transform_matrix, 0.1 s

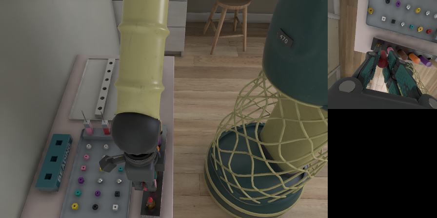R 676 194 186, -1 -1 -100, -42 -91 2, 19. Camera 716 446 796, -20 -57 -79, -94 34 0
matrix: 0.909 -0.416 -0.013 0.676 -0.416 -0.909 -0.011 0.194 -0.007 0.015 -1.000 0.186; gripper: 0.019

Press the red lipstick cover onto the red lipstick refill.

matrix: 0.910 -0.416 -0.008 0.675 -0.416 -0.910 -0.004 0.207 -0.006 0.007 -1.000 0.157; gripper: 0.000
